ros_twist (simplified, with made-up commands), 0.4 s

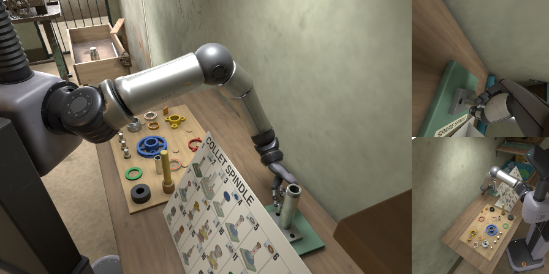R 243 -573 68, -67 3 -74, -6 -100 2, 1, tips 13 30 104, 13 51 105, 6 36 58, -9 35 52. Base. Camera -319 -584 730, 72 30 -62, 37 -93 -1

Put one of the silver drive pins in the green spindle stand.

twist: {linear: {x: 0.002, y: -0.002, z: -0.014}, angular: {x: -0.02, y: 0.00, z: 0.01}}
gripper: {position: 0.000}
thumb: {thumb_x: 0.000, thumb_y: 0.000, thumb_z: 0.000}
index: {index_x: 0.000, index_y: 0.000, index_z: 0.000}
middle: {middle_x: 0.000, middle_y: 0.000, middle_z: 0.000}
ring: {ring_x: 0.000, ring_y: 0.000, ring_z: 0.000}
cmd_vel: {linear: {x: 0.000, y: 0.000}, angular: {z: 0.000}}
